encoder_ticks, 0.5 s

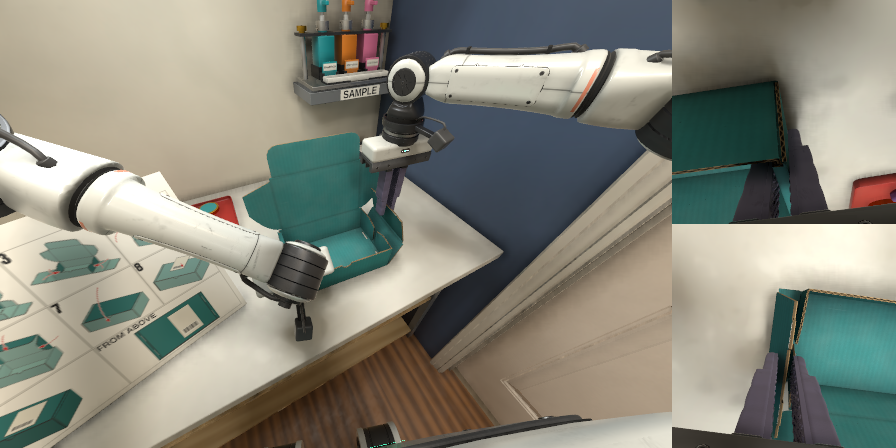R joints 109 33 -107 82 107 -85 33, 528 -186 128, 0 0 -100, -23 97 0, 14. L joints 104 8 -119 116 -121 81 -51, 457 47 26, 57 14 -81, -24 97 0, 9. Torso joints 295. Base. Head -9 45. Camera 149 -12 467, 70 -11 -70, -15 -99 0
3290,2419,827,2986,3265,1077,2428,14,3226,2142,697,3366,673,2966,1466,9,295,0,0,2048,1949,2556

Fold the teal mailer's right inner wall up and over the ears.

3303,2452,837,2958,3267,1041,2373,14,3219,2137,689,3360,666,2962,1468,6,294,0,0,2048,1949,2556
